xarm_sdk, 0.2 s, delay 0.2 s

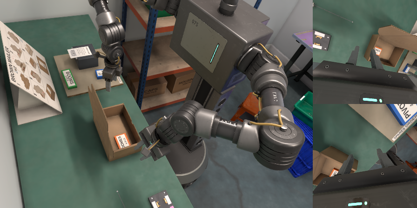R 432 -208 115, 0 0 -100, -79 -61 0, 69. L 548 197 180, 29 -28 -92, -3 -96 28, 34. Camera 859 498 973, -48 -44 -76, -79 59 16
right.set_servo_cartesian([432.1, -208.2, 115.2, -179.7, 0.1, -52.6])
right.set_gripper_position(532)
left.set_servo_cartesian([547.7, 197.2, 180.0, 163.0, -16.4, 3.3])
left.set_gripper_position(259)

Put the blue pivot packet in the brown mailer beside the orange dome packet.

right.set_servo_cartesian([392.3, -324.4, 112.8, -179.8, -0.2, -30.5])
left.set_servo_cartesian([547.6, 197.5, 180.1, 163.0, -16.4, 3.3])
